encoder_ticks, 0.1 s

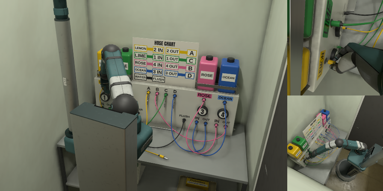R joints -41 61 73 12 151, 627 504 247, 47 80 -36, 7 -45 -89, 0, tips 14 37 123, 16 60 125, 7 44 71. Torso joints 820. Base. Camera -816 -518 1072, 80 39 -45, 45 -90 1
1577,2739,2875,2188,3770,0,14,37,123,16,60,125,7,44,71,820,0,0,2048

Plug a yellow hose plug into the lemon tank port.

1584,2746,2854,2197,3765,0,21,72,104,24,24,104,7,44,68,820,0,0,2048
